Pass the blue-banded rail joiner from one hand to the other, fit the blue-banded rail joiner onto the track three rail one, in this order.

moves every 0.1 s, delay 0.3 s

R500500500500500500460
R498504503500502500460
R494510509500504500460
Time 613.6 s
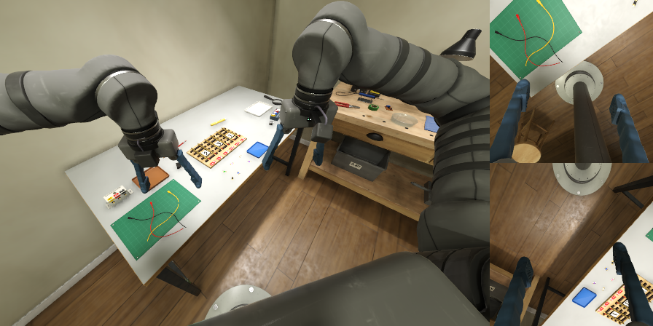C546 R531579326500600500401500488124e611538324 L451592317500600500599500512124e376528281

R487521519500508500500
R480534529500513500460
R474545538500517500460
R470552544500520500460
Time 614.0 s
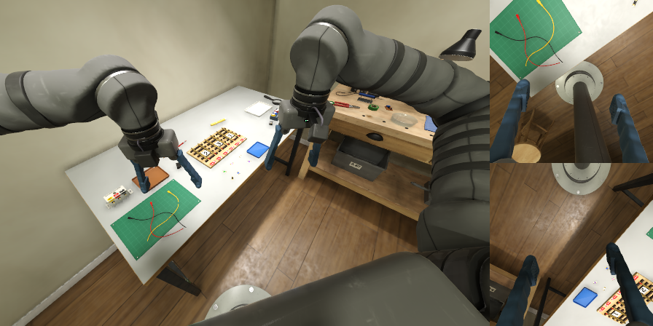C546 R530582328500600500400500492084e610540326 L451592317500600500599500512124e376528281

R468555548501522500482
R467556549501523500500
R466557550501523501500
R466558549501522501500e465538515
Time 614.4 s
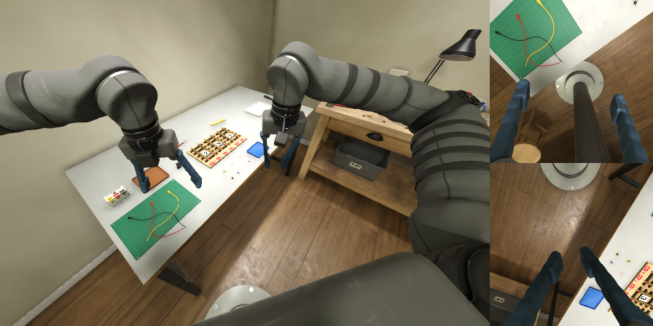C546 R521596341501600499401501512026e602547331 L451592317500600500599500512124e376528281

R466558550502522501500e463539513
R466558549502522500500e460538511
R466557549502523500500
R467557549501523500500
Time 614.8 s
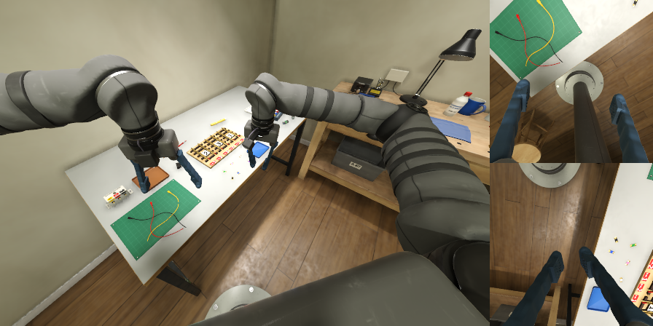C546 R510614356500600499407501536026e591558337 L451592317500600500599500512124e376528281

R469555546501522501500
R473553541502520501500
R477548534502518501500
R482543527502516500500
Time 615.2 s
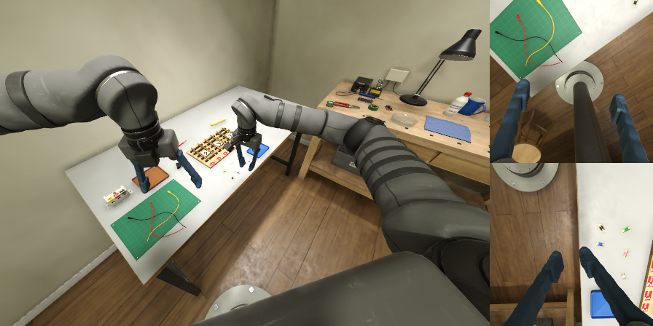C546 R500632371501600498418502557026e576569340 L451592317500600500599500512124e376528281

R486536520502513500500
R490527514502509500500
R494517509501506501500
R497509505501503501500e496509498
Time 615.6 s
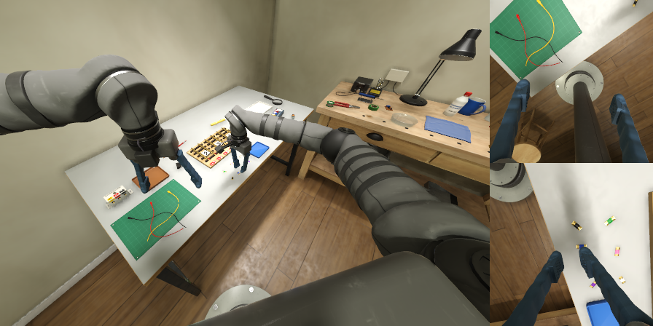C546 R494646381501600499430501571026e565576340 L451592317500600500599500512124e376528281

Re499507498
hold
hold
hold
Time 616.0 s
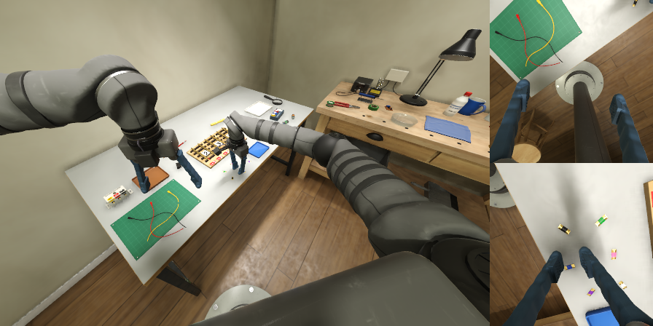C546 R492651383500600500434500575026e563579339 L451592317500600500599500512124e376528281

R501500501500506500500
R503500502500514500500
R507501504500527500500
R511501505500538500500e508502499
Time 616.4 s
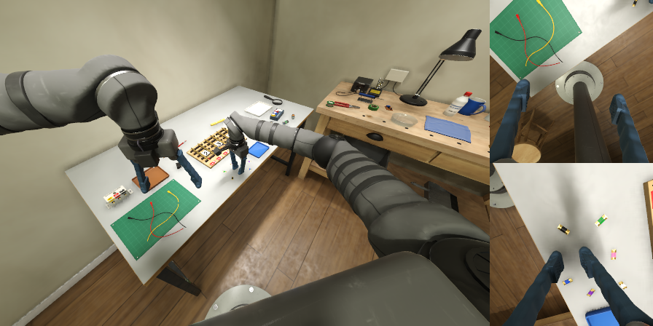C546 R492651383500600500434500576026e563580339 L451592317500600500599500512124e376528281

R514502506500547500500e510503498
R515502506500552500500e511501499
R515502506500554500500e510501499
R515502507501555500500e510502498
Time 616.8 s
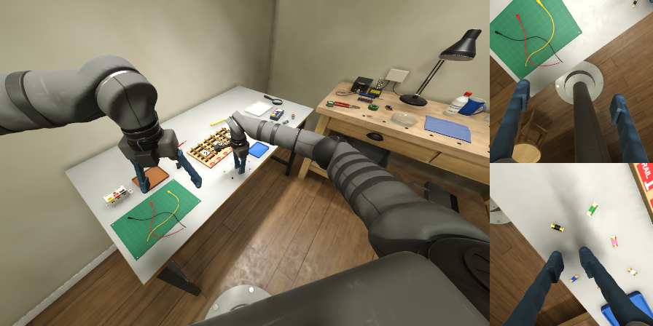C546 R495651384500600500465500594026e564581338 L451592317500600500599500512124e376528281

R515502507501554500500e510500499
R514502507500551500500e508501499
R511502505500542500500
R509501504500531500500
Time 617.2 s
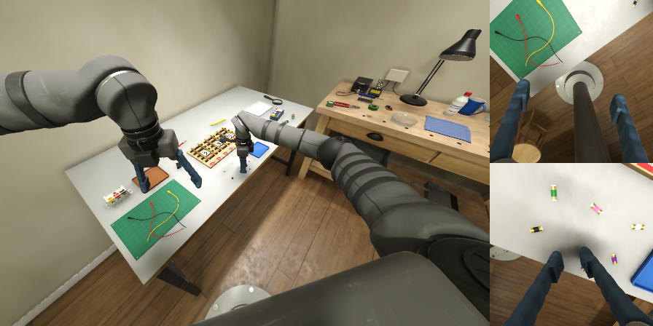C546 R500652387500600500523500597026e568581338 L451592317500600500599500512124e376528281

R505501502500519500500
hold
hold
R500500500
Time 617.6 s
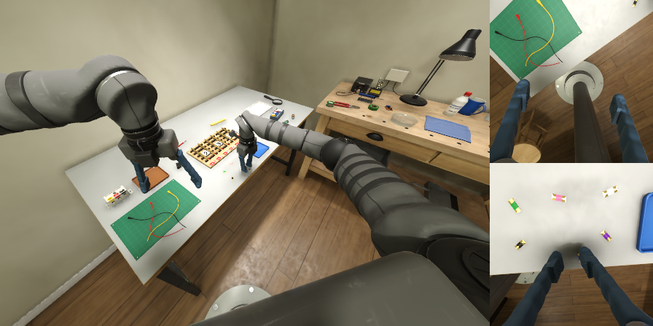C546 R503652388500600500559500581026e569582337 L451592317500600500599500512124e376528281

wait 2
R503502500
R506504500
R507507500
R505508500500499500500
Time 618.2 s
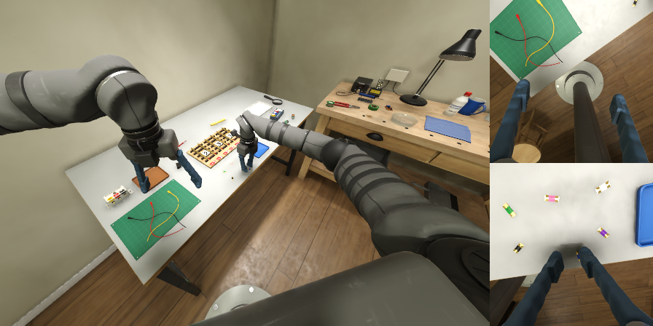C546 R503652388500600500561500579026e570582337 L451592317500600500599500512124e376528281

R502509500
R501508500
hold
R500503500
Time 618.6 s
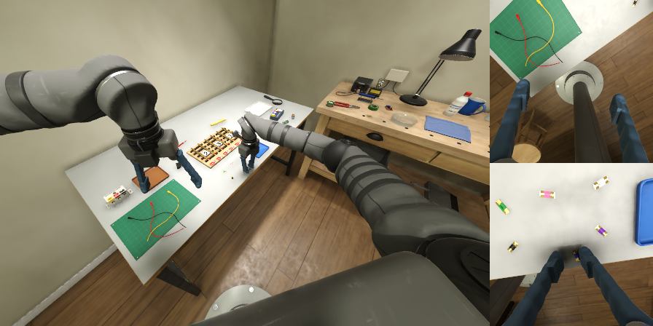C546 R505655388500600500561500579026e571583337 L451592317500600500599500512124e376528281

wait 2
R499502498
R497502496
R494502491
R490502485
R487502481
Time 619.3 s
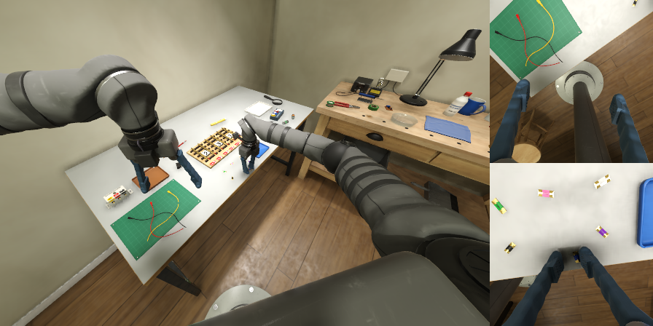C546 R505656388500600500561500580026e571584337 L451592317500600500599500512124e376528281

R486503480e499498501
R487504481
R490503484
R493504488
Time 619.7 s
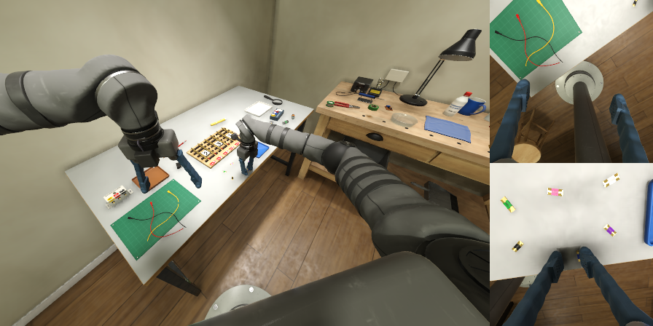C546 R502655384500600501561499580026e571584337 L451592317500600500599500512124e376528281

R496503494
hold
hold
hold
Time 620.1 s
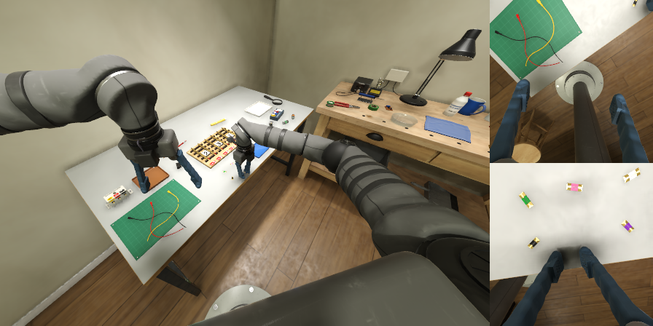C546 R499655380500600501561499580026e571583337 L451592317500600500599500512124e376528281

R500501499
R500499500
R502497502
R504495506
R506496509
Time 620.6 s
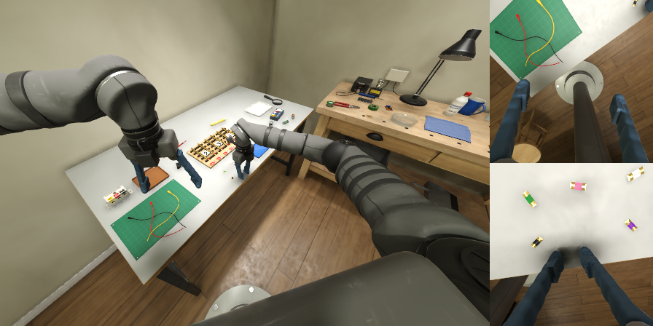C546 R499655379500600501561499580026e570583337 L451592317500600500599500512124e376528281

R506499510
R505504507
R503506505
R501506502
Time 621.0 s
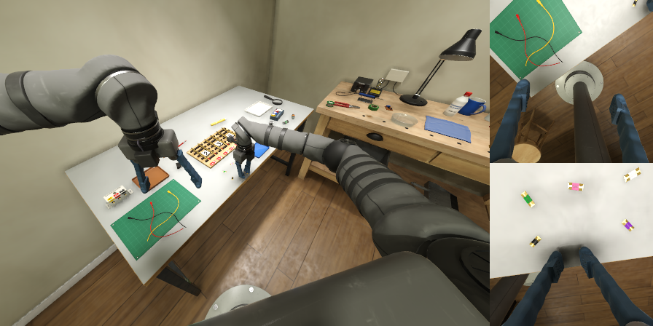C546 R500654381500600500561500580026e571582337 L451592317500600500599500512124e376528281

hold
hold
R500501500
hold
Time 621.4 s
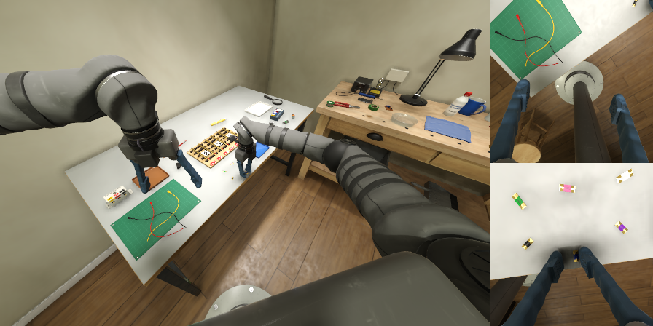C546 R501656382500600500561500580026e571583337 L451592317500600500599500512124e376528281

hold
R497501497
R494501493
R490501487
R487501483
R486501480
R487502480
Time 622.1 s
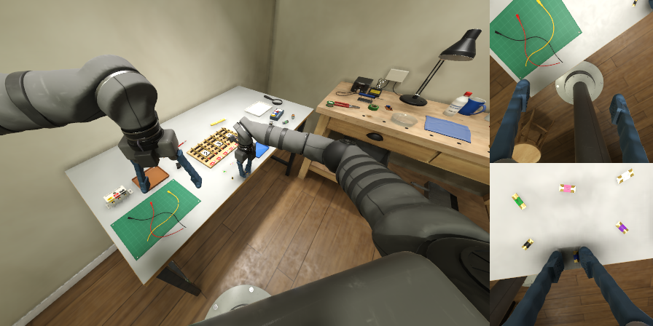C546 R500656382500600500561500580026e571583337 L451592317500600500599500512124e376528281

R489502484
R494500490
R498497497
R501495502
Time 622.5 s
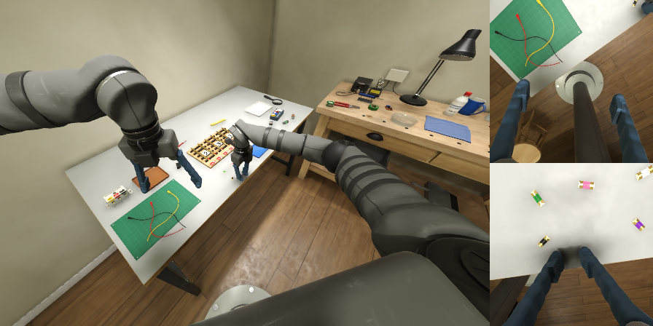C546 R496655376500600501561500580026e570584337 L451592317500600500599500512124e376528281

R505496507
R507498510
R506503509
R504506506
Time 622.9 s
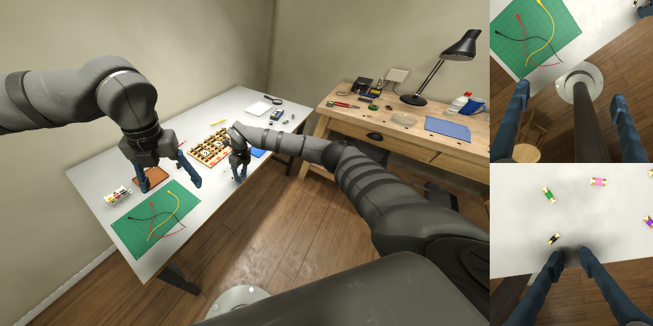C546 R495655375500600500560500580026e570583337 L451592317500600500599500512124e376528281

hold
hold
hold
hold
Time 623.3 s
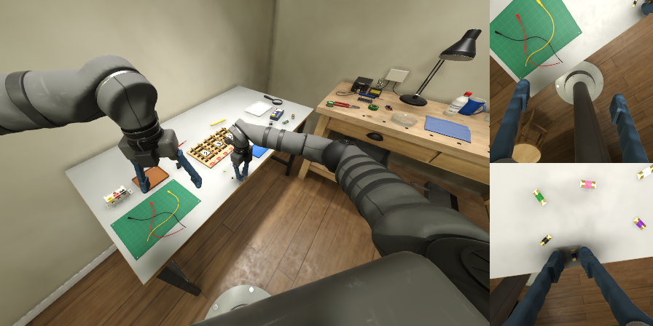C546 R497655377500600500561500580026e570583337 L451592317500600500599500512124e376528281

R497501497
R494501493
R490501487
R487501482
R487501480
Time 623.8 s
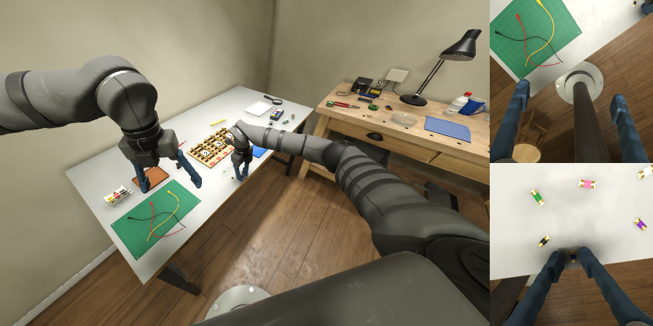C546 R497656377500600500561500580025e570583337 L451592317500600500599500512124e376528281

R488501481
R492500486
R495496492499498500500
R499495498499485500500
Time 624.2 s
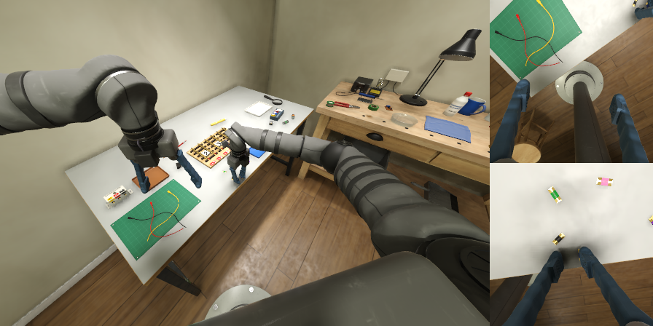C546 R493655371500600501561499580026e569584337 L451592317500600500599500512124e376528281

R501494502500470500500
R502495505500455500500e502487504
R503496505500445500500e502485505
R503497506500440500500e501484505
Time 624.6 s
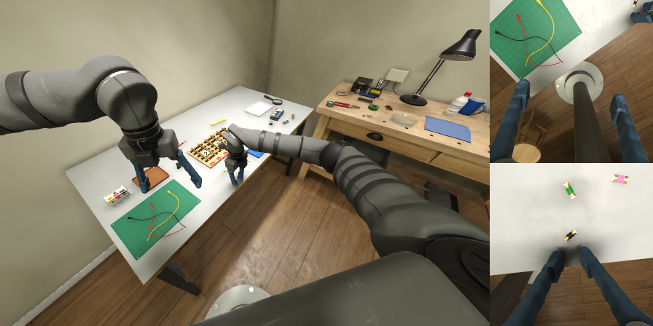C546 R492654369500600500550500586026e569582337 L451592317500600500599500512124e376528280

R503497506500437500500e501483505
R503498506500437500500
R503498505499437500500
R503498505499441500500
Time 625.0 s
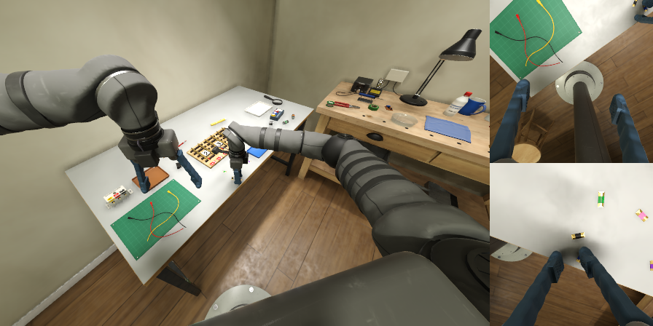C546 R493653371500600501491499600026e569578339 L451592317500600500599500512124e376528281

R503498504500448500500
R502498503500464500500
hold
hold
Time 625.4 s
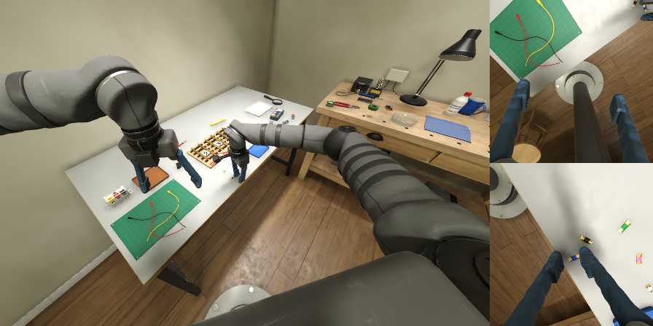C546 R494653373500600500432500573026e569572340 L451592317500600500599500512124e376528281

hold
hold
hold
R502504502
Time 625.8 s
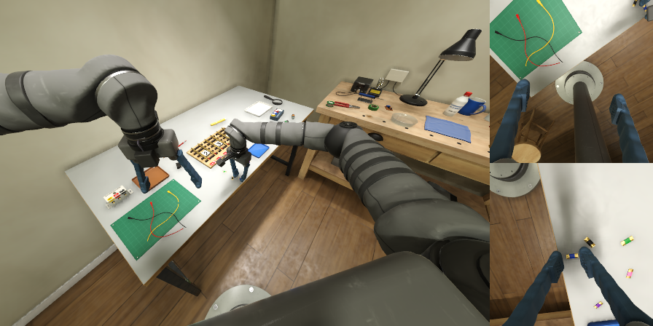C546 R494652373500600500420500561026e569571340 L451592317500600500599500512124e376528281

R504508503
R504511503
R504511501
R504509499
R505506496
R507503495
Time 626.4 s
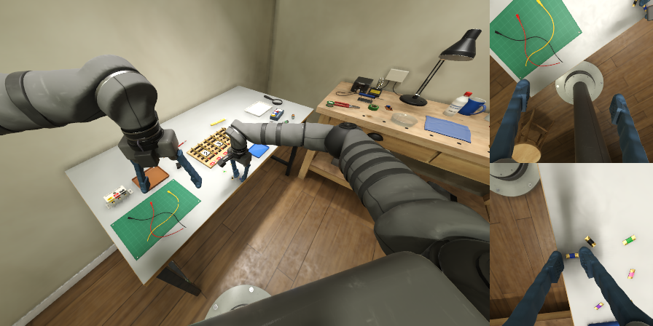C546 R495654374500600500421500561026e569572340 L451592317500600500599500512124e376528281

R509502493
R509502493
R508502494
R505502496
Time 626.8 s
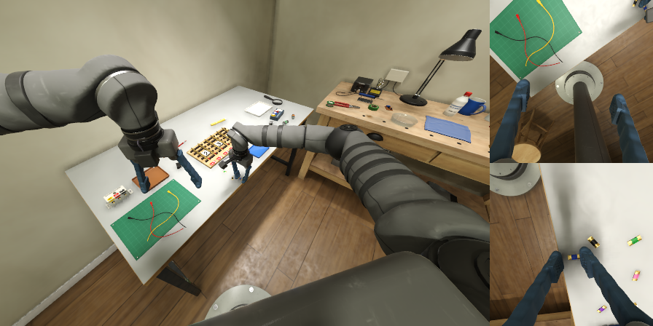C546 R496656373500600500421500561026e572573340 L451592317500600500599500512124e376528281

R503502497
hold
hold
R502502498499501500500
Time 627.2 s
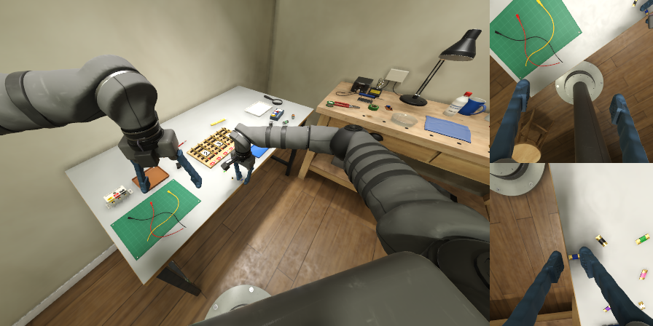C546 R498656371500600501421499561026e574572339 L451592317500600500599500512124e376528281

R503501497499502500500
R504501496
R504501497500502499500
R503501497
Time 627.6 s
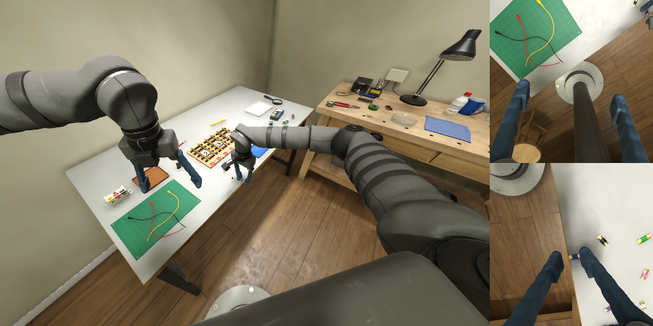C546 R499656371499600500421499561026e574573339 L451592317500600500599500512124e376528281

hold
R501501499
hold
hold
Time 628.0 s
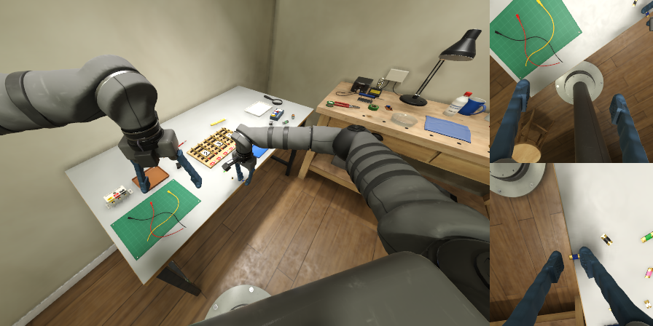C546 R500656370500600500422500563026e575572339 L451592317500600500599500512124e376528281

hold
hold
R501501500
hold
hold
R500501500
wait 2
R499500501 L506506506498486500460
R498499501 L513512512497472499460
R498496502 L521518520495456498460
R499491502 L525522523495447497500
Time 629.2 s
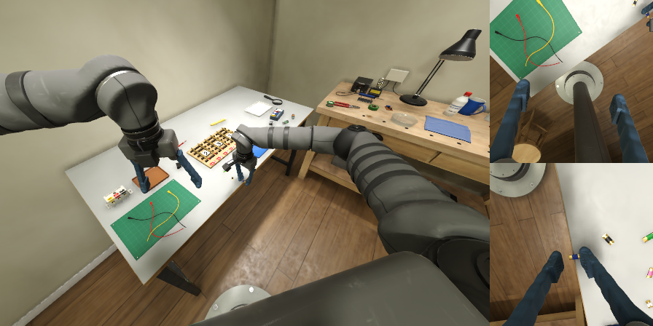C546 R500656370500600500422500563026e575572339 L451593317500600500599500514124e376528281

R502483502499500501500 L527524526495442496460
R508475503498500502490 L528525527496441495460
R517467504495502504500e523487497 L529525527496440494460
R527463506493504506500 L529525527497440494460
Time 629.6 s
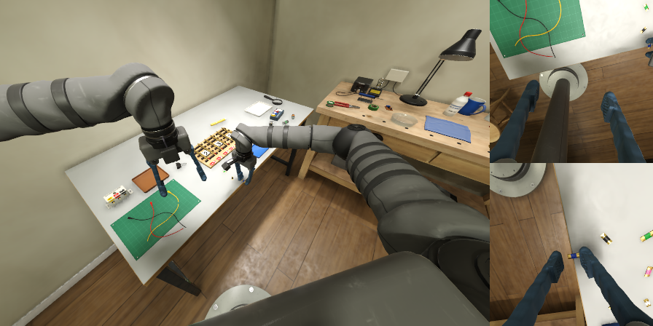C546 R500654370500600500422500563026e575571339 L458599324504600495579500562084e382535288

R538466507491510508500 L529525528498439493460e511542512
R548473507491516509500 L529525528500439493467e511543510
R553480507490521510500 L528525529501439493500e512543509
R556484507490523510500 L528524528502439493500
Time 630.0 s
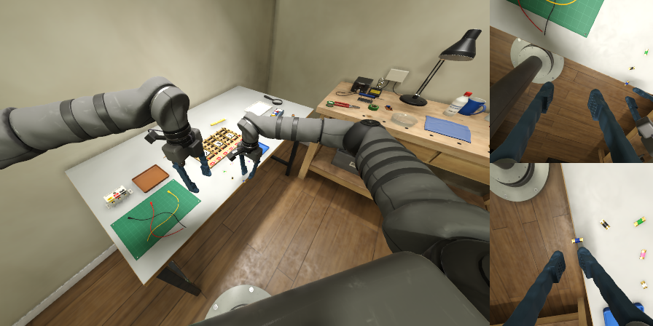C546 R507643372495600494425500566016e584567338 L467607333513599496525501597039e386546294

R556484508491524511500 L528524529503440493500
R556485508492524511500 L527524529504439493500
R556485508493524512500 L527525529505439494500
R555485508494524512500 L527524529506439495500e533531513
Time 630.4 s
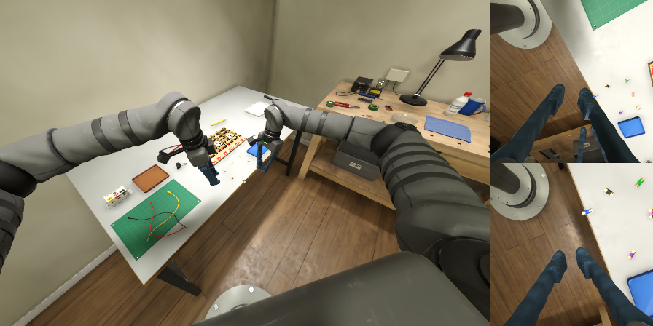C546 R524637374481597487442500582016e601567331 L476615342519598508460500592022e391559297

R549486508495521511500 L527524529507439496500e539518517
R540488507496517509500 L527524529507439497500e545500521
R526492505498511506500 L526525528508439499500e553481524
L525524528508440500500e563470526
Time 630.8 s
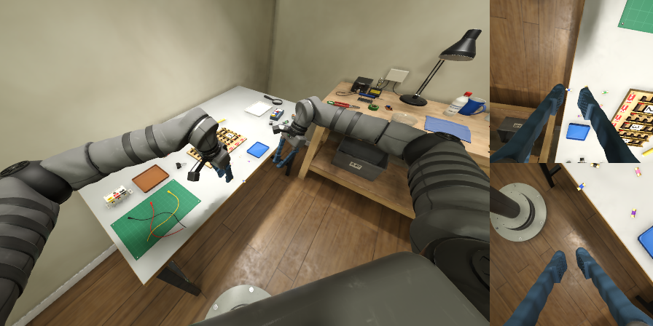C546 R541632377465593487465500594016e616567320 L485622351513596524412500548022e400569301

R505499500 L524524527508440501500e574467524
L523524528508439502500e584470519
L523524527507439503500e592485512
L522524526507442504500
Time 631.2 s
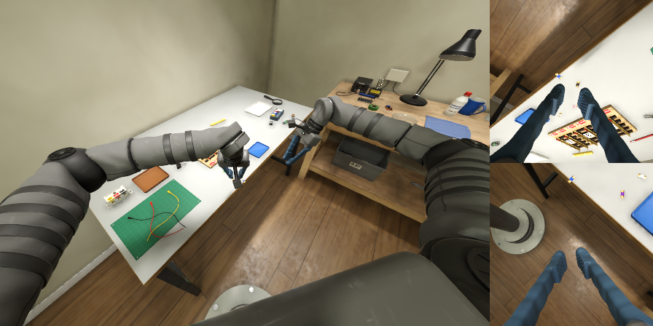C546 R547630378459591489474500597016e621566316 L493630360494594534401499484022e419562309

L516529519505456503500
L509535513504472502500
L502542507502486501500
L498544504
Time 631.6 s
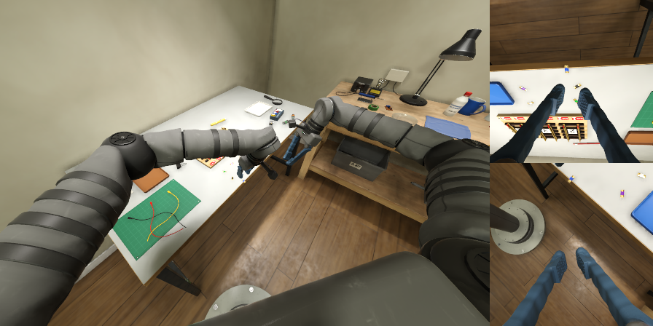C546 R547630378460591489474500597016e621566316 L500638368470591528430499429022e447560312

L498538502
L498529501
L499520501
L500514500
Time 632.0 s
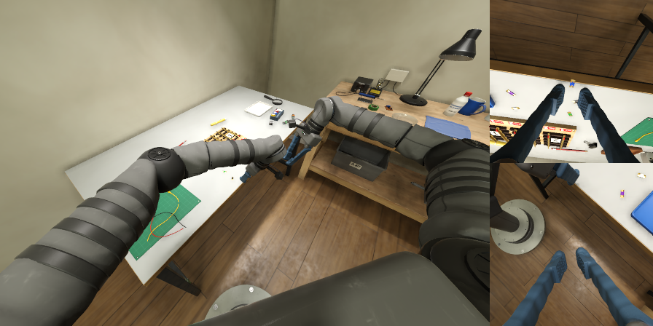C546 R547630378460591489474500597016e621566316 L500651370466590526439499421022e455569309

hold
hold
hold
L502502498500500500495
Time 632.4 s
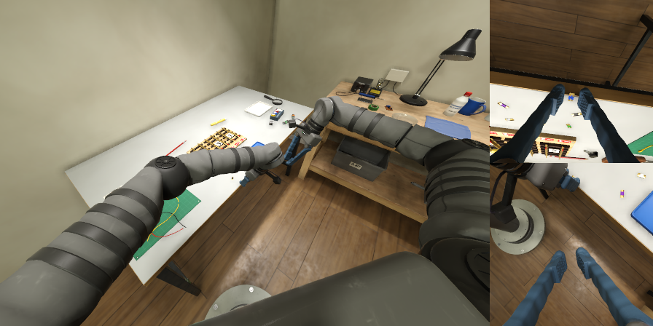C546 R547630378460591489474500597016e621566316 L500656370466590526439500421021e456572309

L503502497
L507503494
L508503493
L508505493
L505506496
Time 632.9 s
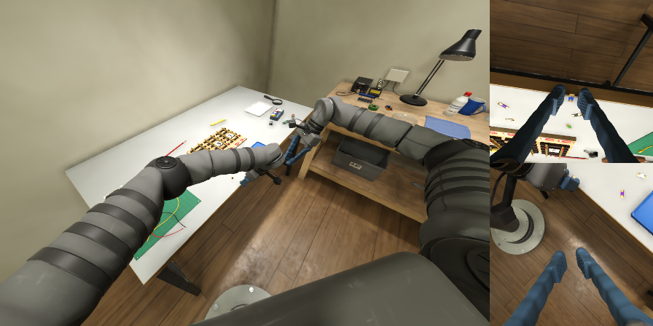C546 R547630378460591489474500597016e621566316 L500657370466590526439500421016e456573308

L503505498
hold
hold
hold
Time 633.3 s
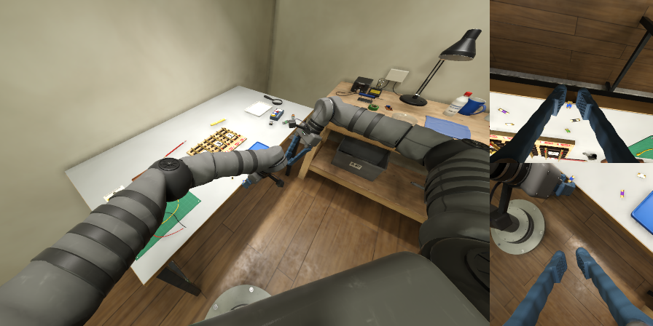C546 R547630378460591489474500597016e621566316 L502658368466590526439500421016e458574308

L498500501
L497500501500500499500
L496500502
L496500502
hold
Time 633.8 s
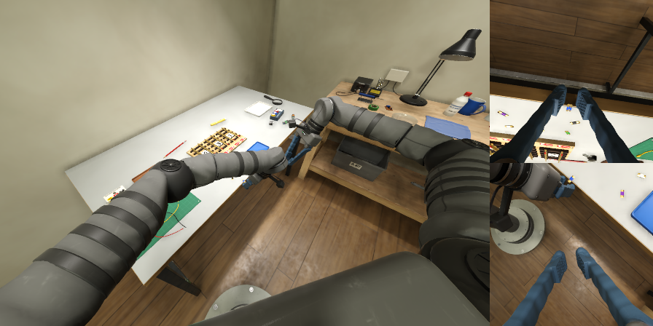C546 R547630378460591489474500597016e621566316 L503659368466590526439500421016e458574308

hold
hold
L500500500500500500483
hold
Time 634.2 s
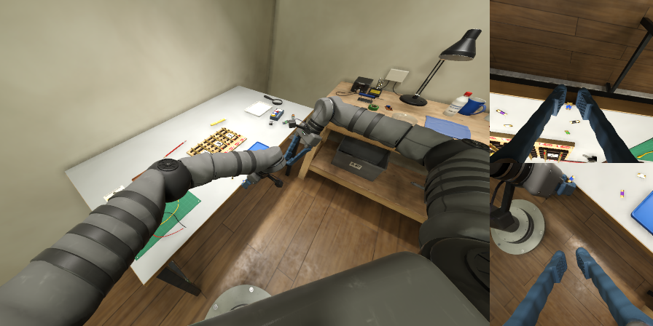C546 R547630378460591489474500597016e621566316 L501659368466590526439500421016e456574308

hold
hold
hold
hold
hold
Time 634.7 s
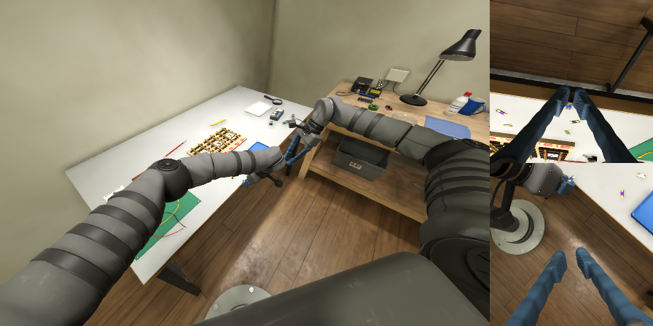C546 R547630378460591489474500597016e621566316 L501659368466590526439500421007e456574308

hold
R495500502499500503500 L500498500
R490500504498500507500 L500495501
R479501507497500512500 L497489503
R471501509496500517500 L493483505500501500500
R464502511495500521500 L487476510500505500500
R460501512494500524500 L481471515500512500500
